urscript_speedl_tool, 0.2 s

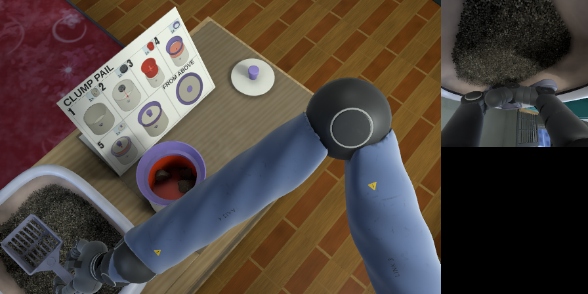R -365 1026 129, -65 75 8, -9 3 -100, 0, tips 0 -3 165, 15 -25 118, -15 32 178. Base. Camera 1173, 0 92 40, 100 0 0

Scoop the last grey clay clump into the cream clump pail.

speedl(in_tool([-0.003, -0.041, -0.014, 0.15, -0.30, -0.13]), a=5)
rq_move(255)
set_thumb([0.000, 0.000, 0.000])
set_index([0.000, -0.005, 0.003])
set_middle([0.000, 0.000, 0.000])
set_base([0.000, 0.006, 0.02])
